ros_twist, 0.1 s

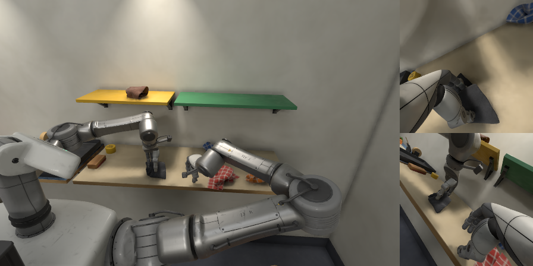R 502 -293 68, 29 11 -95, 89 35 31, 38, tips 14 24 134, 25 78 136, 6 78 135, -11 79 131. L 590 -106 36, -24 -9 -97, -91 -31 26, 32, tips 15 -27 134, 25 -75 135, 7 -74 135, -11 -75 132. Base. Camera -238 -360 622, 91 4 -42, 5 -100 2

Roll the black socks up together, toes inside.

right_twist: {linear: {x: 0.000, y: 0.000, z: 0.000}, angular: {x: 0.00, y: 0.00, z: 0.00}}
right_gripper: {position: 0.038}
right_thumb: {thumb_x: 0.000, thumb_y: 0.000, thumb_z: 0.000}
right_index: {index_x: 0.000, index_y: 0.000, index_z: 0.000}
right_middle: {middle_x: 0.000, middle_y: 0.000, middle_z: 0.000}
right_ring: {ring_x: 0.000, ring_y: 0.000, ring_z: 0.000}
left_twist: {linear: {x: 0.009, y: 0.005, z: 0.006}, angular: {x: 0.14, y: -0.37, z: 0.01}}
left_gripper: {position: 0.032}
left_thumb: {thumb_x: 0.000, thumb_y: 0.000, thumb_z: 0.000}
left_index: {index_x: 0.000, index_y: 0.000, index_z: 0.000}
left_middle: {middle_x: 0.000, middle_y: 0.000, middle_z: 0.000}
left_ring: {ring_x: 0.000, ring_y: 0.000, ring_z: 0.000}
cmd_vel: {linear: {x: 0.000, y: 0.000}, angular: {z: 0.00}}
